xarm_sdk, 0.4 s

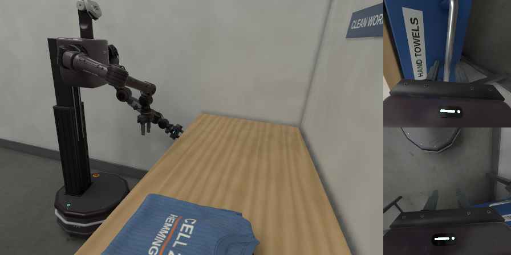R 418 -41 797, 0 0 -100, 34 94 -1, 44. L 655 210 671, 89 -14 -42, -42 7 -91, 38. Base. Camera 834 -1377 1372, -9 93 -36, 99 12 7
right.set_servo_cartesian([418.4, -41.4, 797.3, -179.7, -0.1, 160.2])
right.set_gripper_position(344)
left.set_servo_cartesian([654.7, 209.6, 671.0, -115.1, -0.1, -99.1])
left.set_gripper_position(292)
base.move(0.0, 0.0, 0.0)

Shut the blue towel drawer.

right.set_servo_cartesian([418.5, -41.3, 797.1, -179.7, -0.2, 160.2])
left.set_servo_cartesian([641.2, 210.5, 676.3, -115.1, -0.2, -99.1])
base.move(0.1, 0.0, 0.0)
